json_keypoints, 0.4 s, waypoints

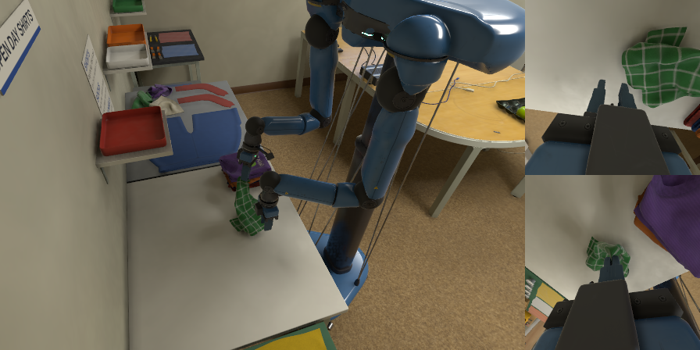R 381 -128 157, 24 17 -96, -57 -77 -28, 2. L 353 72 82, 3 0 -100, 1 -100 0, 27. Base. Camera 621 760 1023, -25 -69 -68, -95 31 3
{"right": {"points": [352.5, -148.0, 271.5, 387.6, -119.0, 159.9, 374.9, -136.0, 153.7]}, "left": {"points": [349.3, 71.8, 202.2, 353.0, 48.5, 82.3, 352.6, 95.5, 82.3]}, "base": [0.0, 0.0, 0.000]}

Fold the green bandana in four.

{"right": {"points": [352.5, -147.9, 271.6, 387.0, -119.8, 159.7, 375.5, -135.2, 154.1]}, "left": {"points": [352.5, 62.0, 198.1, 357.2, 38.9, 78.1, 352.8, 85.7, 78.1]}}
